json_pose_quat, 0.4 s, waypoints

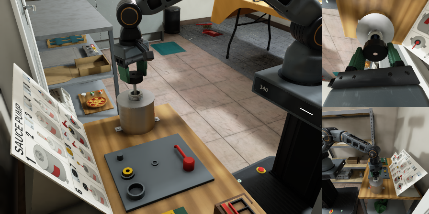R 603 -209 195, 0 0 -100, 97 25 0, 57. Camera 911 534 577, -40 -74 -54, -87 49 -2
{"arm": {"position": [0.603, -0.209, 0.195], "rotation": [0.000, 0.611, 0.791, -0.001], "gripper": 0.057}}

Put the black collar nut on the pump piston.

{"arm": {"position": [0.602, -0.207, 0.189], "gripper": 0.047}}
